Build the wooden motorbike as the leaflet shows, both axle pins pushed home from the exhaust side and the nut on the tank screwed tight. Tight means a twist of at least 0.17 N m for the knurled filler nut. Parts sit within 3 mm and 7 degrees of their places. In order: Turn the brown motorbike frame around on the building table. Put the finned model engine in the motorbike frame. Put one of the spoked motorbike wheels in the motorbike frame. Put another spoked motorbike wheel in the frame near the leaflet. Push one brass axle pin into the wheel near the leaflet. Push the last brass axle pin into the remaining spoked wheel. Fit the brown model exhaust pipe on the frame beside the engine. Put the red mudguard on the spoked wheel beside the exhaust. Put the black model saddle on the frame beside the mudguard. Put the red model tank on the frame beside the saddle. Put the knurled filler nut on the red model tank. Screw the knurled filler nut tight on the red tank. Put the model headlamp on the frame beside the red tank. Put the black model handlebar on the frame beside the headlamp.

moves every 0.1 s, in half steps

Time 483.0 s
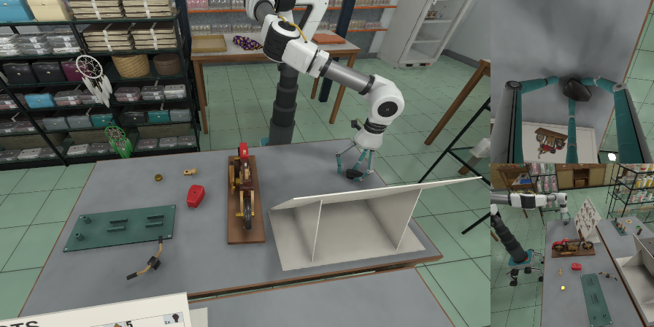C544 R599648388500600500597500475049t500461699i524512700m477513700e527550440

R496452502e489470492
R482420501500504500500e467450486
R463400499500508500500e448438483
R436386498500518500500
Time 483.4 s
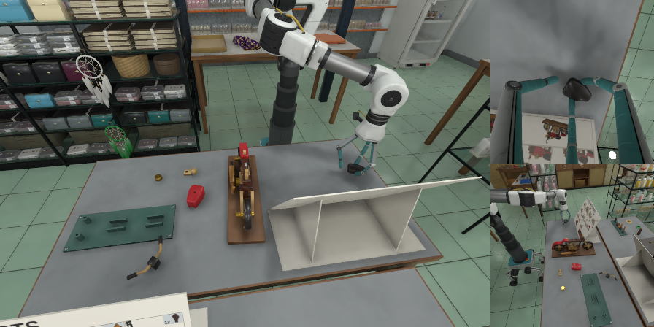C544 R597638388500600500596500474049t500461699i524513700m476513700e522543438

R411380496500526500500
R386386496502536499500
R372396494502544499500e376442501
R360410494503552501500e374448511
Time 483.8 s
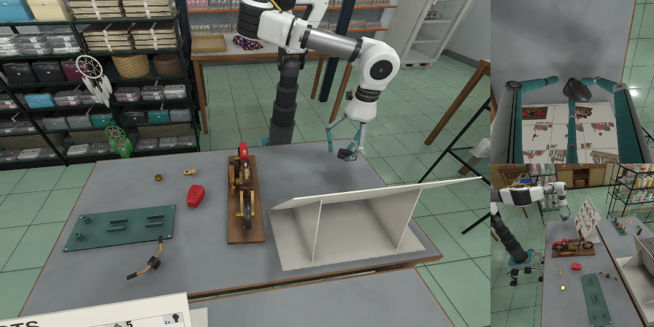C544 R580619386501600499590499457049t500461699i524513700m476513700e503532437

R355424492501558502500e378456518
R350436492501562502500e378462527
R346446492503564501500
R341454493503564501500
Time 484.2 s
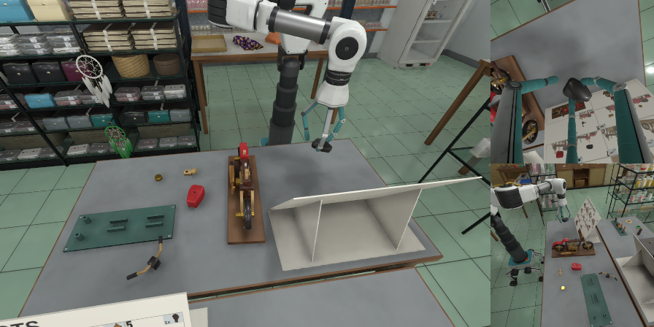C544 R555608385500600499570499429049t500461699i524513700m476513700e482525441

R340462491503566501500
R339470492501566502500e396490547
R339476492501566502500e401490552
R339480492500562500500e408492552
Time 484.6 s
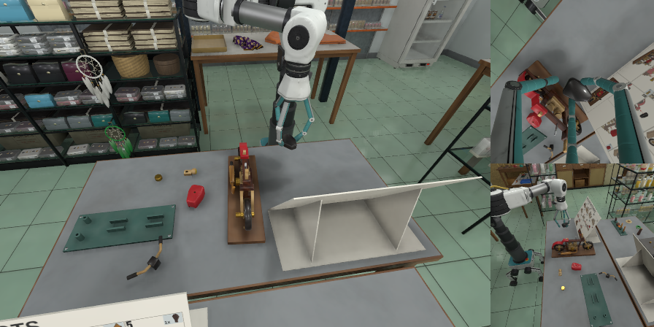C544 R528603383500600500539500408049t500461699i524513700m476513700e463523449

R342484490500558500500e416500555
R357490493501548502500e433504548
R383498495501536502500e450506538
R424512498499522503500e468508524
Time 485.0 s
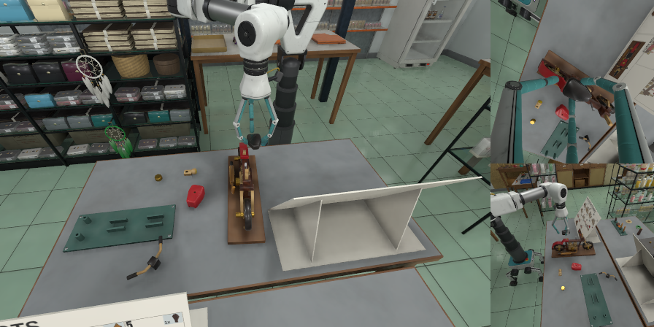C544 R505602381501600500512500401049t500461699i524513700m476513700e451523457

R461528499
R487526500
R498516501
hold
